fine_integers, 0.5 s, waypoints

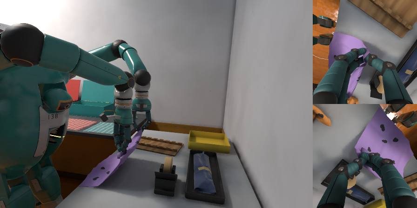R 479 -127 141, -1 0 -100, -71 71 0, 0, tips 0 -3 145, 12 -1 144, -12 8 148. L 495 79 151, -2 8 -100, 97 26 0, 0, tips 0 5 145, 12 -5 147, -12 -2 147. Base. Camera 694 -788 420, -15 98 -17, 99 16 5
47915,-12670,14112,11986,-28975,-31,0,0,-346,14509,1152,-114,14437,-1152,771,14769,49529,7879,15088,-18740,-24392,-790,0,0,487,14508,1152,-465,14693,-1151,-237,14739,0,0,0

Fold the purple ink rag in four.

52083,-12636,12278,11981,-28994,-27,0,0,1077,13714,1152,-725,14109,-1151,-720,14075,53834,7968,13303,-18639,-24468,-781,0,0,-886,13763,1151,792,14089,-1151,1034,14108,-5,0,0
